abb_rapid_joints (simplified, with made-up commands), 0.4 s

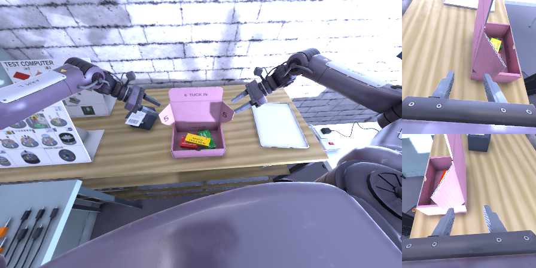R joints 83 78 -88 90 -60 41 35, 506 -316 169, 17 73 -67, 97 -23 0, 55. L joints 97 26 -111 63 -45 55 42, 594 32 170, -18 -72 -67, -97 25 0, 55. Torso joints 760. Base. Head -18 56. Camera 124 -24 609, 53 -17 -83, -31 -95 0
T_ROB_R: MoveAbsJ [82.9,77.9,-87.6,90.1,-60.2,40.9,34.7], v10, fine, tool0;
T_ROB_R: g_MoveTo 54.6;
T_ROB_L: MoveAbsJ [96.5,25.6,-110.9,63.0,-45.5,54.6,42.1], v10, fine, tool0;
T_ROB_L: g_MoveTo 54.8;
Set_torso [760.4];
Set_base [0.0,0.0,0.0];
Set_head [-18.0,56.0];

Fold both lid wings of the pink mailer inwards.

T_ROB_R: MoveAbsJ [80.4,80.0,-85.4,99.8,-54.8,35.9,43.3], v150, fine, tool0;
T_ROB_L: MoveAbsJ [94.8,28.2,-105.9,71.8,-45.4,47.5,46.0], v150, fine, tool0;
Set_base [0.0,0.1,0.0];
